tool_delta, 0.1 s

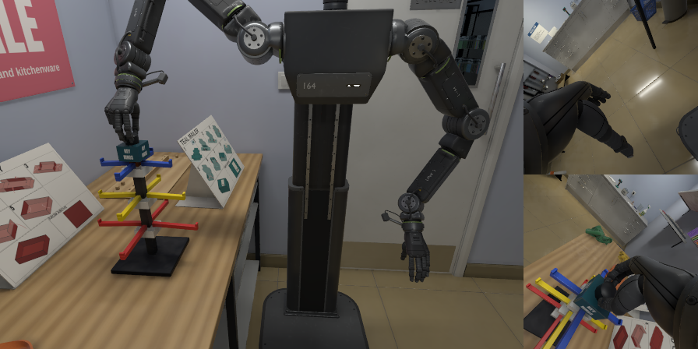R -330 215 760, -1 100 -1, -8 -1 -100, 24, tips 13 21 104, 21 57 105, 6 58 105, -8 34 50, -18 34 45. L 452 670 796, 0 100 0, 8 0 100, 81, tips 13 10 103, 18 -89 104, 3 -90 105, -11 -90 102, -24 -88 86. Base. Camera 1386, -1 39 92, 100 2 0

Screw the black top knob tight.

R500500499502500565485t503535483i497482494m499482492r500501498l500500498 L500500500t500500500 B500500500
